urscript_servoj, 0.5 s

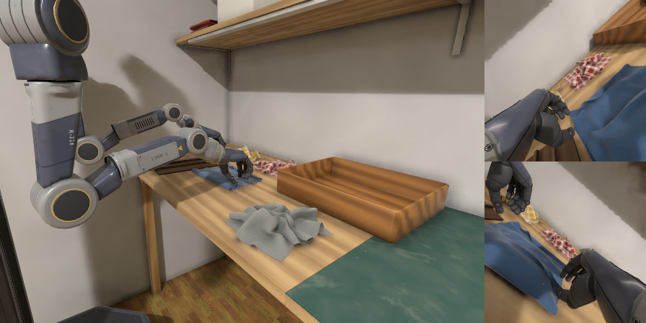R joints -45 1 33 99 -3 -41 3, 531 -103 794, 37 7 -93, 91 16 38, 19, tips 15 29 125, 21 63 125, 4 64 125, -13 63 121, -28 65 109. L joints -6 17 -3 91 2 -57 -2, 581 120 816, 24 -5 -97, -96 17 -24, 24, tips 14 -27 124, 21 -67 125, 4 -66 125, -13 -67 122, -27 -69 109. Torso joints 553. Base. Camera 74 -766 1070, 56 78 -27, 81 -58 1
servoj([-0.7796, 0.0220, 0.5717, 1.7227, -0.0553, -0.7085, 0.0552]) # right
rq_move(204) # right
set_thumb([0.015, 0.029, 0.125]) # right
set_index([0.021, 0.063, 0.125]) # right
set_middle([0.004, 0.064, 0.125]) # right
set_ring([-0.013, 0.063, 0.121]) # right
set_little([-0.028, 0.065, 0.109]) # right
servoj([-0.0994, 0.2944, -0.0449, 1.5848, 0.0432, -0.9887, -0.0284]) # left
rq_move(191) # left
set_thumb([0.014, -0.027, 0.124]) # left
set_index([0.021, -0.067, 0.125]) # left
set_middle([0.004, -0.066, 0.125]) # left
set_ring([-0.013, -0.067, 0.122]) # left
set_little([-0.027, -0.069, 0.109]) # left
set_torso([0.553])
set_base([0.000, 0.000, 0.0000])

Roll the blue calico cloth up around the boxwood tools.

servoj([-0.7747, 0.0339, 0.5746, 1.7177, -0.0507, -0.7131, 0.0426]) # right
rq_move(200) # right
set_index([0.021, 0.064, 0.125]) # right
set_middle([0.004, 0.065, 0.125]) # right
set_ring([-0.013, 0.064, 0.121]) # right
set_little([-0.028, 0.066, 0.109]) # right
servoj([-0.0912, 0.3437, -0.0413, 1.5508, 0.0535, -1.0377, -0.0402]) # left
rq_move(190) # left
set_thumb([0.015, -0.027, 0.125]) # left
set_base([0.000, 0.000, 0.0002])
